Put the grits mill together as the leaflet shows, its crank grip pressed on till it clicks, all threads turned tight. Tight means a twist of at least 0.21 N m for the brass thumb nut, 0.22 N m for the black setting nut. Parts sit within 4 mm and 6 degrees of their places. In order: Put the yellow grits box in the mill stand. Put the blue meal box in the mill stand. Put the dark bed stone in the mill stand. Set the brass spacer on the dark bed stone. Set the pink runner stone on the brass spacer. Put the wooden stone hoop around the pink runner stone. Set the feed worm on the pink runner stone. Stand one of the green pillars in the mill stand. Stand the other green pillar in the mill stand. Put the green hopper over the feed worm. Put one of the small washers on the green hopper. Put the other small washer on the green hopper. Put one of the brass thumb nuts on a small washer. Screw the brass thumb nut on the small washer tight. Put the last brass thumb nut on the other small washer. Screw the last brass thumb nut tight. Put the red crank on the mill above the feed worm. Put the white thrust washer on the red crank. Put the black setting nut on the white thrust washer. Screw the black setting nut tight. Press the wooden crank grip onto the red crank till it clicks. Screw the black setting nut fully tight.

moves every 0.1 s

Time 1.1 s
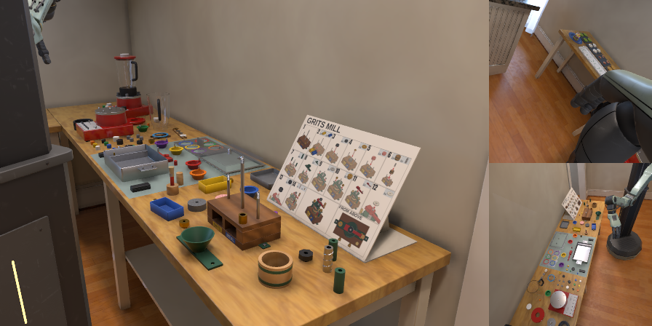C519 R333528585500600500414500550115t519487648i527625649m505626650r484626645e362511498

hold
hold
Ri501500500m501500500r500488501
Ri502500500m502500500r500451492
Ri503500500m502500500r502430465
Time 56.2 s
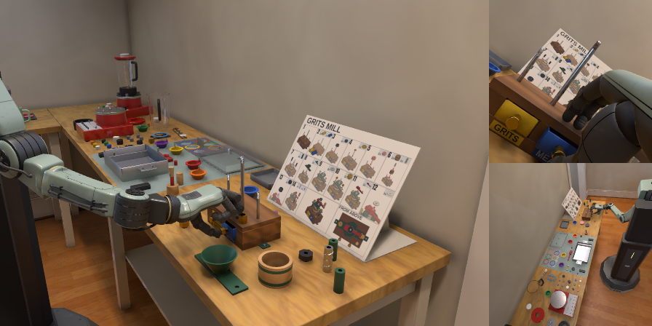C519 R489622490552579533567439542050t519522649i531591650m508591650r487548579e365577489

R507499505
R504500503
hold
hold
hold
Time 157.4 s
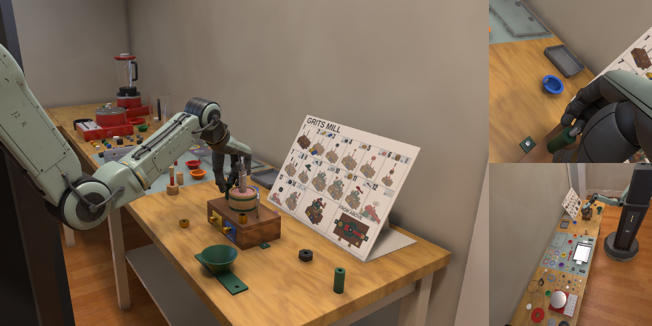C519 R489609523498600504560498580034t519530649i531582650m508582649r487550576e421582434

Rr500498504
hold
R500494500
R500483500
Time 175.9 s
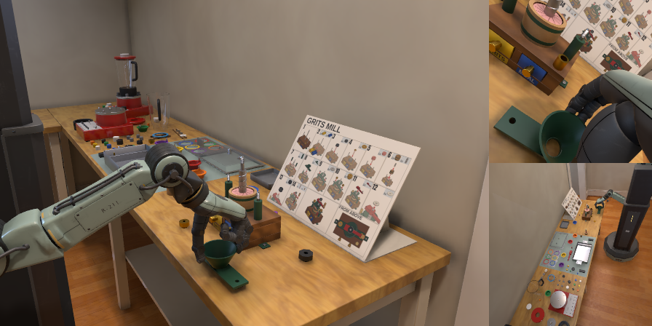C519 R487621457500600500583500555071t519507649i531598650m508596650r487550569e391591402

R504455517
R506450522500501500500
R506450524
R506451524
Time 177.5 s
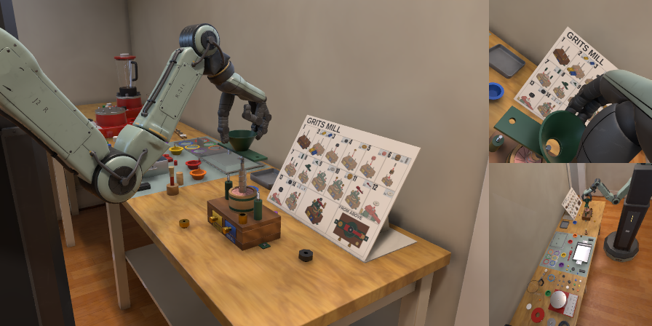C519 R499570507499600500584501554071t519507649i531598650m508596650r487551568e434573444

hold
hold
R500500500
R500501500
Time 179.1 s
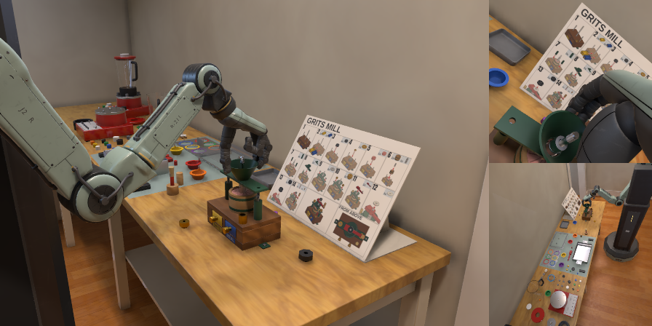C519 R500589508500600500585500553071t519507649i531598650m508596650r487551568e426579437

R500500499
R499503499
R499504500
R499504500
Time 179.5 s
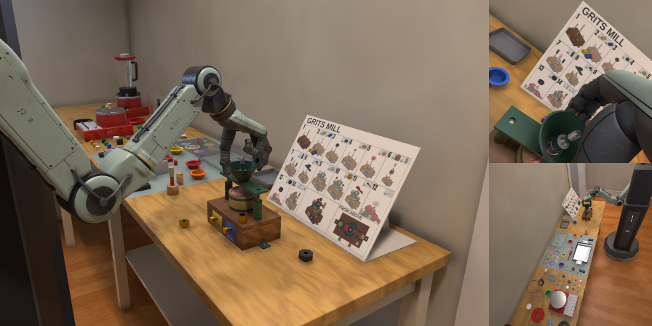C519 R500591508500600500585500553071t519507649i531598650m508596650r487551568e426580436

R500503500
R500503500
R500502500
hold
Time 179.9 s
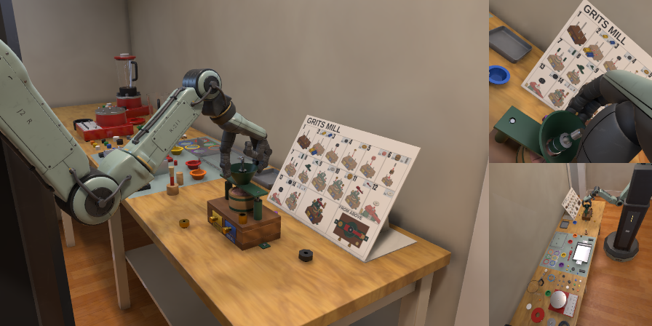C519 R500592508500600500585500553071t519507649i531598650m508596650r487551568e425580436

hold
hold
R500503499500500501500
R499507499
R499509499
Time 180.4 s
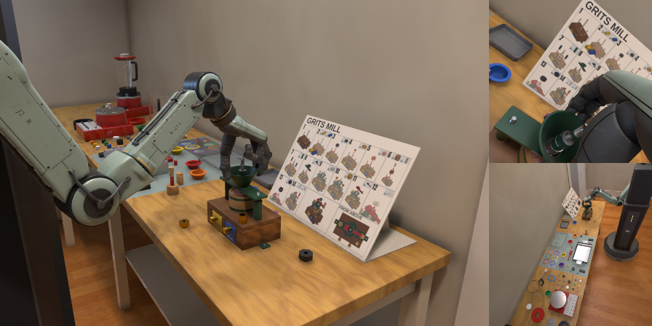C519 R500595507499600500585501553071t519507649i531598650m508596650r487551568e425580435

R499508500
R500505500
hold
hold
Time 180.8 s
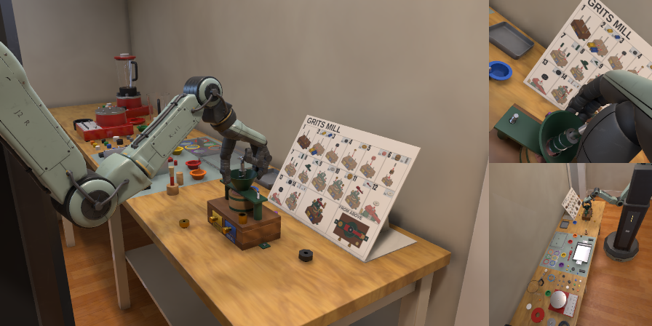C519 R500597508499600500585501553071t519507649i531598650m508596650r487551568e424581434

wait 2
Rt500507500i500496499m500497499
Rt501500500i500499500m500499500
Rt500499500i500501500m500501500
hold
Rt499500500i500501500m500501500
Rt500499500i500502500m500502500
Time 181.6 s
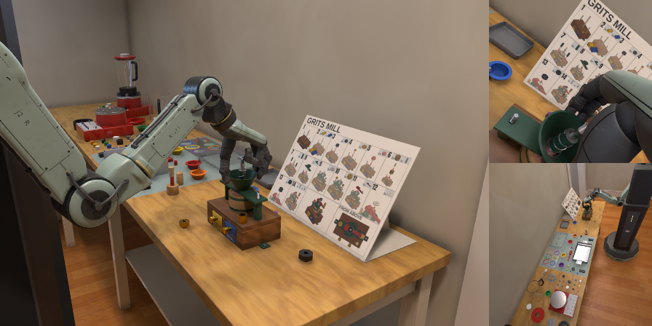C519 R500597507499600500585501553075t519504648i531600650m508598650r487551568e424581434

Rt500496500i500506500m500506500r500500501
Rt500492500i500511500m500513500r500498506
Rt500491500i500512500m500514500r500497507
Rt500495500r500498507
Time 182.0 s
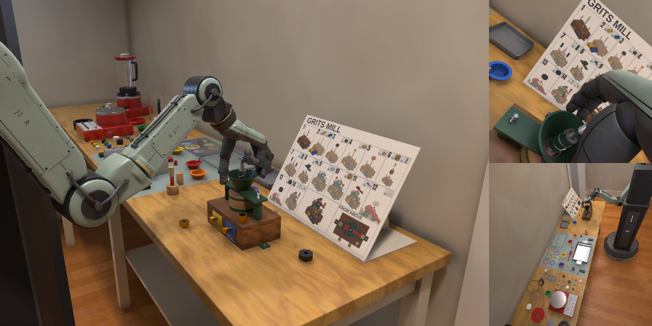C519 R500597507499600500585501553098t519496649i531612650m508612650r487548574e424581434

Rt501500500r500500506
Rt500503500
Rt500503500
Rr500500501
R500496500r500500501
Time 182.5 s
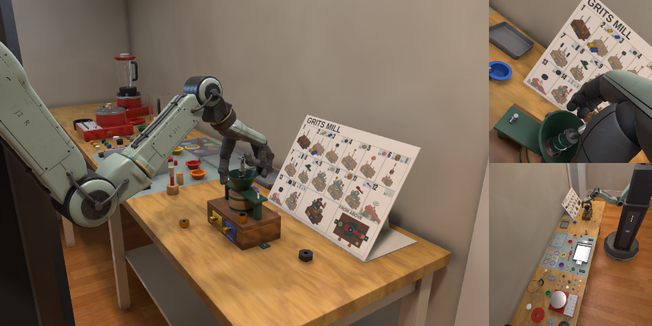C519 R500597507499600500585501553096t520498649i531614650m508614650r487548579e424581434

R500488500
R500482500
R500483500
R500488500
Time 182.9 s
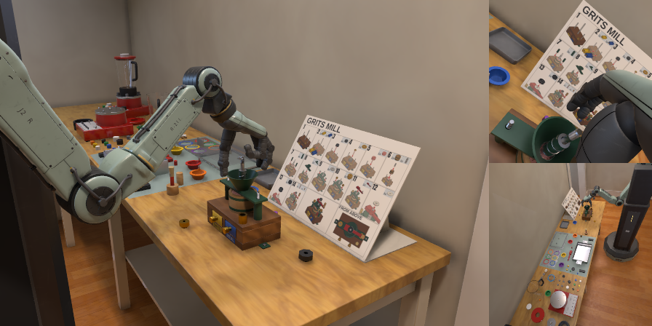C519 R500590508499600500585500553096t520498649i531614650m508614650r487548580e426580436

hold
hold
hold
Ri499501500m500499500
Rt500497500i497504500m499483497
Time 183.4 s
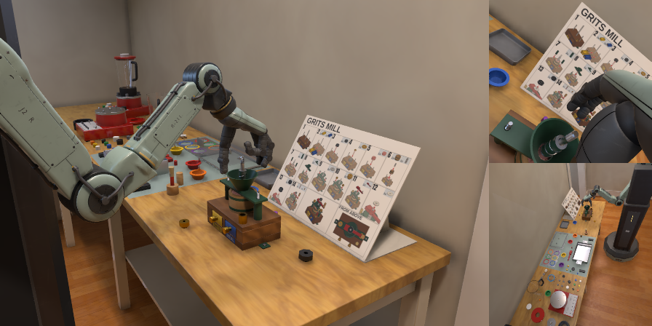C519 R500589507499600500585501553096t520498649i530615650m508613650r487548580e427579437

Rt500493500i493507500m498454479
Rt500491499i492509498m499448457
Rt500492499i492506498m501461452
Rm501485468
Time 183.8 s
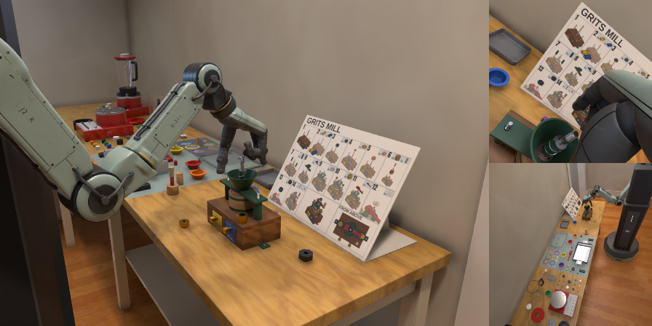C519 R500589507499600500585501553082t519488648i521623649m507554602r487548580e427579437

hold
Rm500499493
Rm501500494
R501499494t500503501i500496501
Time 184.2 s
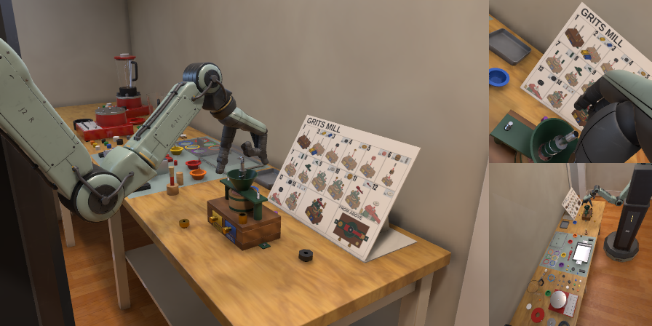C519 R500589507499600500585501553083t519487647i520624649m508553590r487548580e427579437

R504498482t500507501i500493501m500500498
R507497469t500510501i500491501
R510496457500501500500t500510500i500493499
R512495451t500510500i500497498
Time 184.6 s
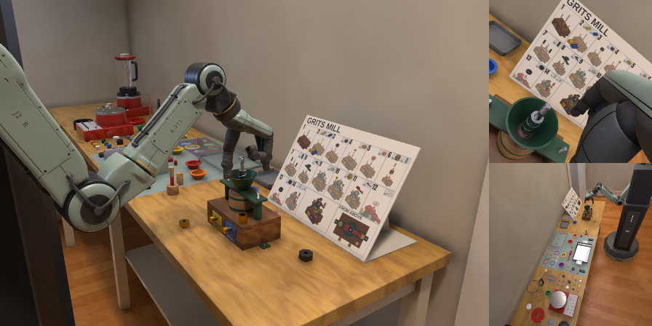C519 R504588492499600501585500552063t520499649i520610652m508553589r487548580e426581431

R512496448500501499500t500510500i500498498
R512495448t500510500i500497499
R512495447499502500500t500510496i500493500
R513495447t501510489i500490495
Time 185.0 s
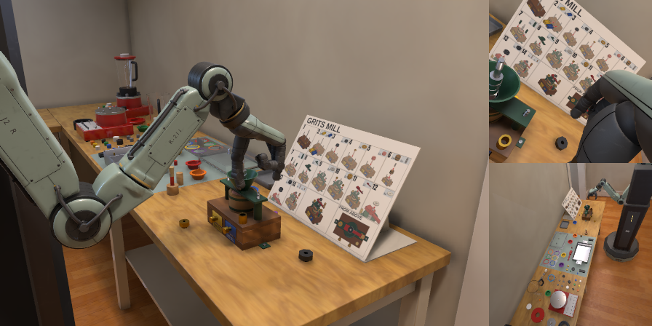C519 R509585469500600501586499551047t520513647i520604650m508553589r487548580e426583421

R513496448499501500500t501510484i500490489
R513495448500501500500i501491485
R512495448500501500500t501506491i502492486
R512495447499501499500t501507495i502491491
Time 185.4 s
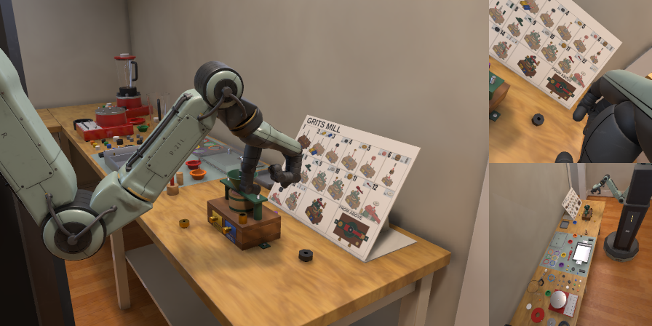C519 R515583446501600501587499550029t521523631i522590632m508553589r487548580e428584413

R513495448499502499500t501506497i502491497
R513495448t501505499i501497500
R512495448500501500500t500505500i500496500
R512495448500501500500t499496501i500498499
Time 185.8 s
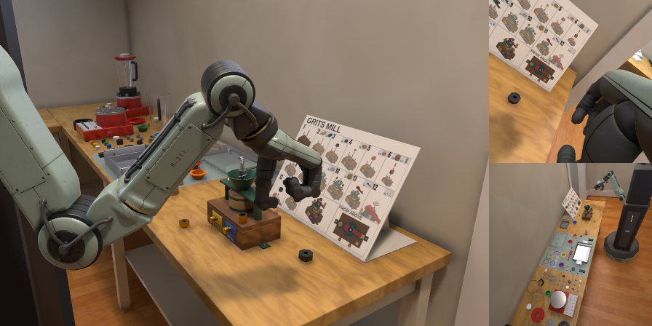C519 R521581423502600502588498548019t522529629i523583631m508553589r487548580e432583405

R513495447499502500500t500499499i501493498m500500498r500500498
R513495447t500501499i500499500m500500501r500500501
R512495448500501499500t501504500m500500501r500500501
R512495448500501499500t501501500i500500501m500500501r500500501
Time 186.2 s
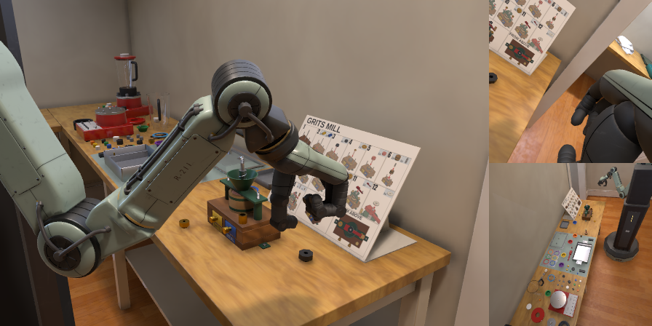C519 R527579400502600502588497547018t522530629i523581630m508552590r487548580e438580395

R512495448t501502499i501496499m500500498r500500498
R512495448499502500500t500501500i500500499m501500500r500500499
R513495448t500502500i500502500m500500501
R513494448500502499500m500500501r500500501
